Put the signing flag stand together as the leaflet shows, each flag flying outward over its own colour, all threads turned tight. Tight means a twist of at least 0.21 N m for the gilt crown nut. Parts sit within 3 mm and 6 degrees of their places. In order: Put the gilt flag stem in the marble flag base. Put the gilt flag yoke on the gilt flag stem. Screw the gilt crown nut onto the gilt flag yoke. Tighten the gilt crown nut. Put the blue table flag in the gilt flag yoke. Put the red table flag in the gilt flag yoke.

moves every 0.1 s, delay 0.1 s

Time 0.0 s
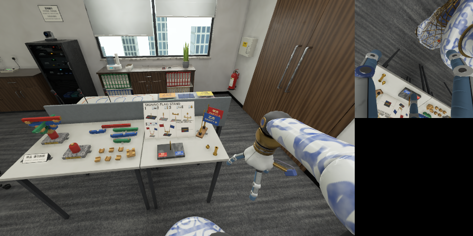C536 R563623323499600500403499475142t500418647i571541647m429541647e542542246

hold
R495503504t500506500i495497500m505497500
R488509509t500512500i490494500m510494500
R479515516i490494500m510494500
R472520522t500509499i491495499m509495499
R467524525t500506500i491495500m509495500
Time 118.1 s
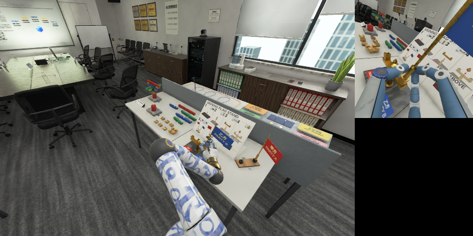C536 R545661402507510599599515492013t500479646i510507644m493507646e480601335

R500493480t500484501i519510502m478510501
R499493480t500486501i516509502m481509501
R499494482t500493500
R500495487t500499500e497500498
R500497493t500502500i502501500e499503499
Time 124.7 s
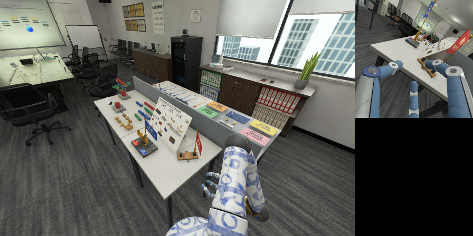C536 R535677348425513564565496576056t500464647i531518646m469518646e553600341

hold
B501497500
B503488500
B507474500
B511461500
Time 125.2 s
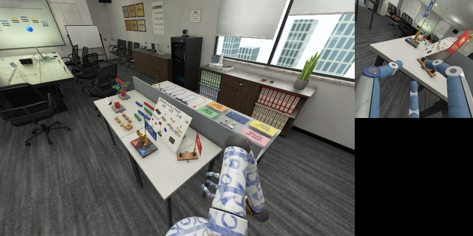C536 R536677348425513564565496576056t500464647i531518646m469518646e554600341

B513452500
B514447500
B514447500
B514451500
B512459500
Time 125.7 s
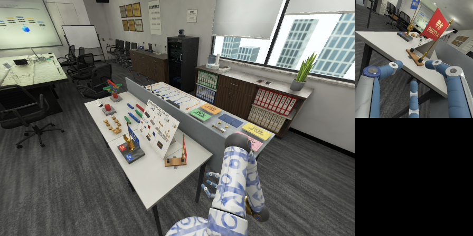C536 R535677348425513564565496576056t500464647i531518646m469518646e553600341

B508471500
B504485500
hold
hold
hold
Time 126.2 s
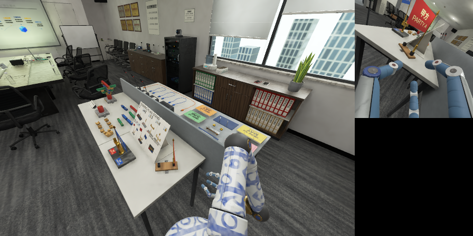C536 R535677348425513564564496576056t500464647i531518646m469518646e553600341

hold
R495507503497498496500e497492499
R489516507493495490500e491484498
R486522512490494484500e483476497
R487526516489494480500e471474500
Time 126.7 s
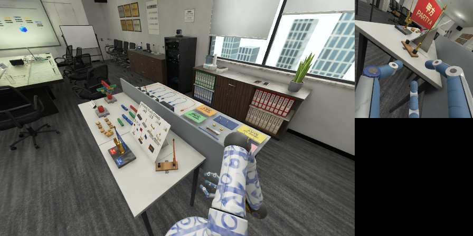C536 R533681349423521561561496579056t500464647i531518646m469518646e551597340

R491526520490496476500e459476502
R497524523491498473500
R504518525493500472500
R509513527495502471500
R512506528497504472500
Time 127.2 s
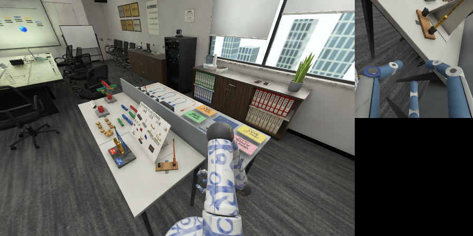C536 R530696360439563548552486584056t500464647i531518646m469518646e531584340

R516500529499505471500e451480486
R517494526499505471500e451483483
R517490523499506471500
R515487516498505471500
R511483508495504473500
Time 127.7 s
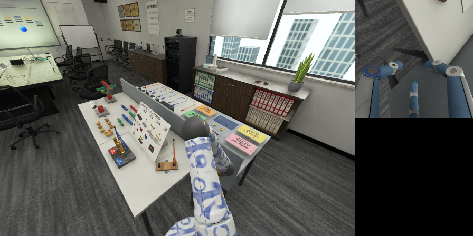C536 R540696374482586547545464582056t500464647i531518646m469518646e506574333

R503475497492502481500
R497467488489499489500e502463465
R495460486490497494500e506463462
R493454487494496500500
R489454484494495506500
